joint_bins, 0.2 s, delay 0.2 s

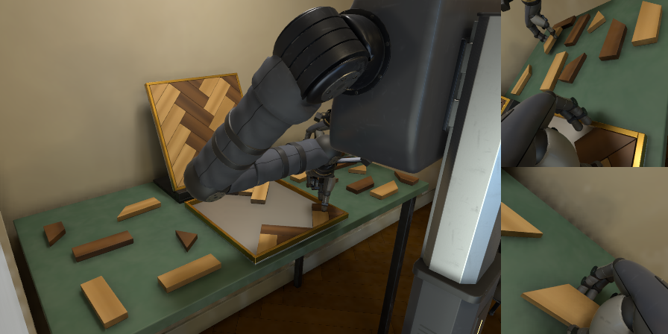R joints 21 52 -29 78 44 -45 19, 571 -452 831, 0 0 -100, 99 -10 0, 39, tips 15 19 125, 24 73 126, 6 73 125, -10 40 61, -21 40 55. L joints 42 11 -99 113 9 -71 58, 279 -126 840, 0 -1 -100, -64 77 0, 48, tips 15 -15 124, 24 -78 126, 7 -78 125, -10 -43 56, -22 -42 51. Torso joints 779. Base. Camera -254 657 1339, 67 -63 -39, -68 -73 1

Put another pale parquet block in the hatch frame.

118 131 131 164 109 109 158 66 128 128 128 128 128 128 128 128 128 128 128 128 128 129 127 127 147 136 149 121 108 149 132 128 128 128 128 128 128 128 128 128 128 128 131 128 128 129 128 128 128 128
